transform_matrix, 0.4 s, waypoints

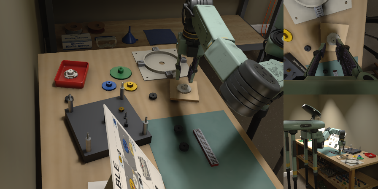R 468 -153 77, 1 0 -100, -97 24 -1, 31. Base. Camera 880 662 703, -24 -74 -63, -96 25 7
matrix: -0.236 -0.972 0.011 0.468 -0.972 0.236 -0.003 -0.153 0.000 -0.012 -1.000 0.077; gripper: 0.031
base: 0.000 0.000 0.000

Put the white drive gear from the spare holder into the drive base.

matrix: -0.236 -0.972 0.001 0.459 -0.972 0.236 0.002 -0.156 -0.002 -0.001 -1.000 0.036
